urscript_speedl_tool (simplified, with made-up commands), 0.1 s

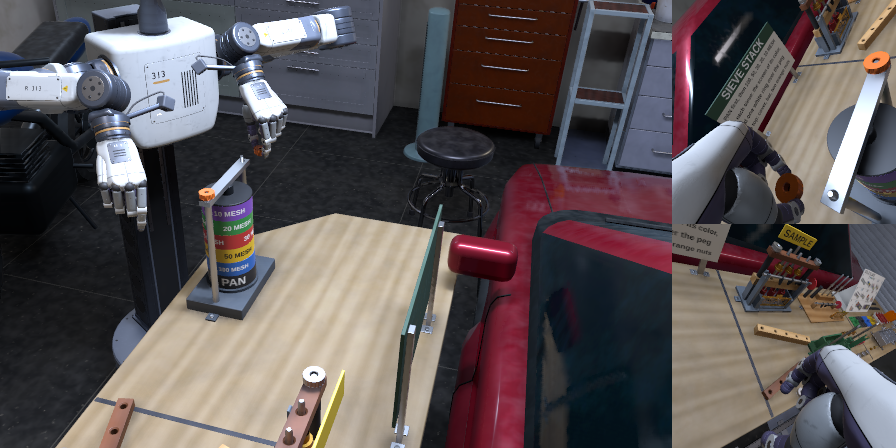R -338 619 1011, -1 100 0, 41 0 -91, 27, tips 15 18 124, 15 76 125, 6 44 74, -10 40 66, -22 39 60. L -144 609 1278, 0 100 0, -59 0 81, 13, tips 15 -26 124, 16 -64 126, 7 -45 63, -10 -43 56, -22 -42 51. Base. Camera 917, 1 53 85, 100 -3 0

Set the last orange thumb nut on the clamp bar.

right: speedl(in_tool([0.000, 0.000, 0.000, 0.00, 0.00, 0.00]), a=5)
right: rq_move(183)
right: set_thumb([0.000, 0.000, 0.000])
right: set_index([0.000, 0.000, 0.000])
right: set_middle([0.000, 0.000, 0.000])
right: set_ring([0.000, 0.000, 0.000])
right: set_little([0.000, 0.000, 0.000])
left: speedl(in_tool([0.083, 0.070, -0.024, 0.02, 0.02, -0.36]), a=5)
left: rq_move(255)
left: set_thumb([0.000, 0.000, 0.000])
left: set_index([0.000, 0.000, 0.000])
left: set_middle([0.000, 0.000, 0.000])
left: set_ring([0.000, 0.000, 0.000])
left: set_little([0.000, 0.000, 0.000])
set_base([0.000, 0.000, 0.00])
